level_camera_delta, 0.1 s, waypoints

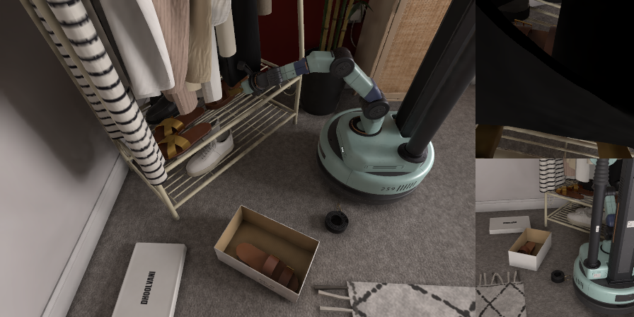R -52 605 891, -60 55 58, 70 0 72, 52. Camera 988, -7 76 65, 100 9 0

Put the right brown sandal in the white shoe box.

R499499499501499500500
